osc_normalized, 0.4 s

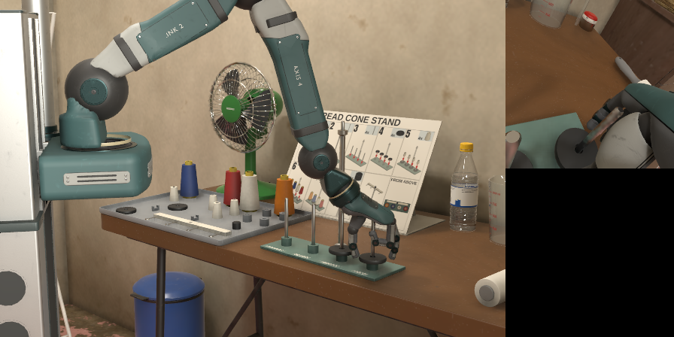R 598 -9 785, 6 18 -98, 95 -30 0, 38, tips 15 10 124, 15 83 126, 6 44 72. Base. Camera 114 -1384 1233, 17 97 -19, 99 -17 0

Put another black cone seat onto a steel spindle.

[-0.010, 0.006, 0.356, 0.000, 0.000, 0.000, 0.21, 0.000, 0.000, 0.000, 0.000, 0.000, 0.000, 0.000, -0.001, 0.007, 0.000, 0.000, 0.000]
